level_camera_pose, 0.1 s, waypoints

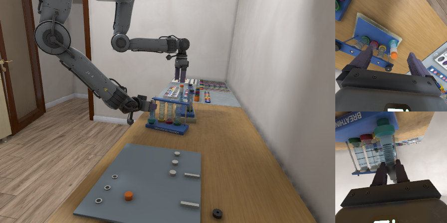R -61 309 1019, 51 26 82, -85 1 52, 26. L 89 206 1290, 0 100 0, -28 0 96, 94. Base. Camera 428, 2 31 95, 100 -6 0
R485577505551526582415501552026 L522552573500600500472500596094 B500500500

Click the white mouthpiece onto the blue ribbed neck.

R483582503550531581415500552000 L522552572500600500472499596094
